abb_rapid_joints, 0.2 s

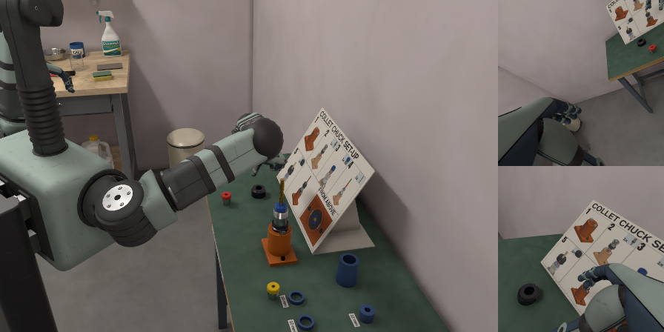R joints 113 27 56 90 43 16 0, 633 -119 166, 14 36 -92, 94 -35 0, 72, tips 13 -3 104, 20 82 106, 5 81 105, -8 34 55. L joints 167 -8 -85 125 -66 -32 -32, 304 420 372, 0 0 -100, -100 0 0, 81, tips 13 10 103, 18 -89 104, 3 -89 105, -11 -90 102. Torso joints 816. Base. Camera -332 -832 895, 67 54 -51, 63 -77 1
T_ROB_R: MoveAbsJ [112.6,26.9,56.0,89.9,42.6,15.5,0.5], vmax, fine, tool0;
T_ROB_R: g_MoveTo 72.1;
T_ROB_R: Set_thumb [12.5,-3.3,104.5];
T_ROB_R: Set_index [20.3,81.9,105.6];
T_ROB_R: Set_middle [5.1,81.0,105.2];
T_ROB_R: Set_ring [-8.1,33.8,55.0];
T_ROB_L: MoveAbsJ [166.6,-7.6,-84.9,124.7,-66.0,-31.9,-32.2], vmax, fine, tool0;
T_ROB_L: g_MoveTo 80.6;
T_ROB_L: Set_thumb [12.6,10.3,103.3];
T_ROB_L: Set_index [17.8,-89.0,104.3];
T_ROB_L: Set_middle [3.3,-89.5,105.3];
T_ROB_L: Set_ring [-10.6,-90.1,102.1];
Set_torso [816.0];
Set_base [0.0,0.0,0.0];

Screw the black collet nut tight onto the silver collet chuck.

T_ROB_R: MoveAbsJ [104.5,21.0,56.4,80.9,35.7,19.0,3.0], vmax, fine, tool0;
T_ROB_R: g_MoveTo 71.5;
T_ROB_R: Set_thumb [12.6,-3.4,104.5];
T_ROB_R: Set_index [19.5,81.1,105.7];
T_ROB_R: Set_middle [5.0,80.8,105.1];
T_ROB_R: Set_ring [-8.1,33.7,54.8];
T_ROB_L: MoveAbsJ [166.7,-7.6,-84.9,124.7,-66.0,-32.0,-32.2], vmax, fine, tool0;
Set_base [0.1,0.1,0.0];
